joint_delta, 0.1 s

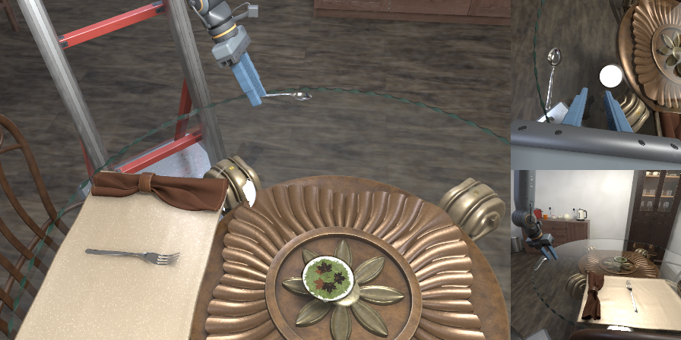R joints -24 50 143 2 -43 160, 390 167 841, 45 18 -88, 63 -76 17, 36. Torso joints 782. Camera 1199 -381 1603, -58 38 -73, 58 81 -4

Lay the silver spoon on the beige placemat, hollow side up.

R439524510478453554500
